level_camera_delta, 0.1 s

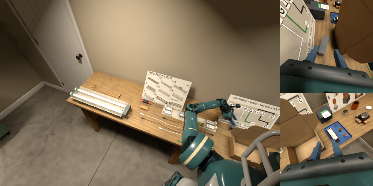R 914 836 129, 51 68 53, 73 -1 -69, 34. L 780 918 495, 65 61 -45, -56 -2 -83, 52. Base. Camera 1050, 1 76 65, 100 -1 0

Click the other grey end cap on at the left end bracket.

R500500500500500500500 L499500500500500500500 B507496467
